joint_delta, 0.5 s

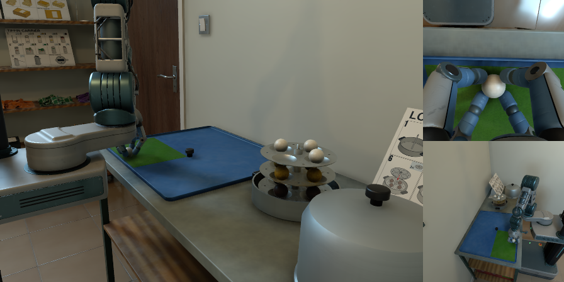R joints -8 -56 7 145 0 28 17, 330 230 852, 0 0 -100, 70 72 0, 31, tips 0 -26 157, 26 0 157, 0 25 157, -24 0 157. Torso joints 582. Base. Camera -79 -905 1243, 54 79 -29, 83 -56 1

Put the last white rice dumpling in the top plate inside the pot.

R736333434466501600431484t500503499i495500498m500494498r506500498 B500500500
